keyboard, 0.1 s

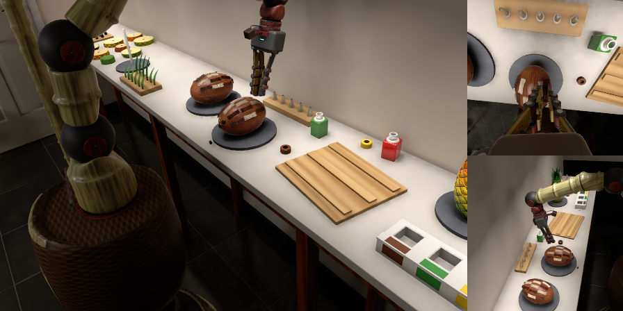R 28 506 1114, -23 96 -17, 69 4 -72, 11. Base. Camera 1510, -6 55 83, 99 11 0

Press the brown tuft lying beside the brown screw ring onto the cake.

> a6 f2 w9 e2 x2
